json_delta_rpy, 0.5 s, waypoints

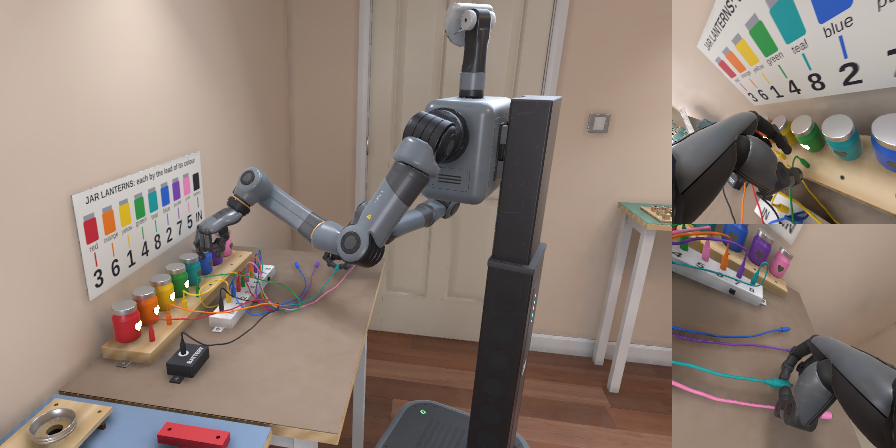R 391 78 26, 0 0 -100, 98 -20 0, 0, tips 17 34 107, 25 55 108, 6 44 66, -13 41 59. L 590 409 144, 9 7 -99, -39 -92 -10, 8, tips 24 -26 124, 25 -67 125, 6 -35 75, -12 -33 68. Base. Camera -283 1255 617, 48 -82 -31, -86 -50 1

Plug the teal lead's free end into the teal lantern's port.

{"right": {"position": {"x": 21.6, "y": 2.2, "z": 62.1}, "rotation": {"roll": 14.1, "pitch": 1.2, "yaw": -4.2}, "thumb": {"thumb_x": 1.5, "thumb_y": 7.8, "thumb_z": -2.9}, "index": {"index_x": -0.9, "index_y": -6.2, "index_z": -3.2}, "middle": {"middle_x": 0.0, "middle_y": 1.0, "middle_z": -2.9}, "ring": {"ring_x": 0.0, "ring_y": 0.8, "ring_z": -1.5}}, "left": {"position": {"x": -25.7, "y": -75.4, "z": 15.2}, "rotation": {"roll": -8.8, "pitch": -8.0, "yaw": -17.7}, "grip": 0.08, "thumb": {"thumb_x": 0.4, "thumb_y": 0.8, "thumb_z": 0.0}, "index": {"index_x": 0.0, "index_y": 0.1, "index_z": 0.0}, "middle": {"middle_x": 0.0, "middle_y": -0.1, "middle_z": -0.1}, "ring": {"ring_x": -0.3, "ring_y": 0.0, "ring_z": 0.1}}}
